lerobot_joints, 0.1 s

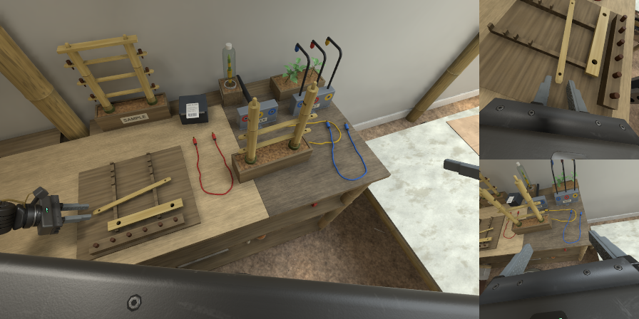R joints 85 105 -93 131 -32 0 -95, 424 -452 398, 69 37 -61, 48 -88 0, 110. L joints 44 73 -120 72 20 36 -126, 346 538 54, 39 -58 -72, -83 -56 0, 31. Torso joints 912. Base. Head 5 57. Camera 120 6 794, 54 4 -84, 8 -100 0
{"right_j1.pos": 85.3, "right_j2.pos": 104.6, "right_j3.pos": -92.7, "right_j4.pos": 130.7, "right_j5.pos": -31.7, "right_j6.pos": -0.4, "right_j7.pos": -94.6, "right_grip.pos": 100, "left_j1.pos": 44.0, "left_j2.pos": 72.8, "left_j3.pos": -120.0, "left_j4.pos": 71.6, "left_j5.pos": 19.6, "left_j6.pos": 36.1, "left_j7.pos": -125.7, "left_grip.pos": 28, "t1.pos": 912.2, "forward.pos": 0.0, "left.pos": 0.0, "turn_left.pos": 0.0, "pan.pos": 4.6, "tilt.pos": 57.2}

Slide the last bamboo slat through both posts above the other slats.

{"right_j1.pos": 85.3, "right_j2.pos": 104.6, "right_j3.pos": -92.7, "right_j4.pos": 130.7, "right_j5.pos": -31.7, "right_j6.pos": -0.4, "right_j7.pos": -94.6, "right_grip.pos": 100, "left_j1.pos": 42.2, "left_j2.pos": 69.7, "left_j3.pos": -119.0, "left_j4.pos": 69.6, "left_j5.pos": 20.4, "left_j6.pos": 34.7, "left_j7.pos": -124.8, "left_grip.pos": 28, "t1.pos": 912.3, "forward.pos": 0.0, "left.pos": 0.0, "turn_left.pos": 0.0, "pan.pos": 4.7, "tilt.pos": 57.2}
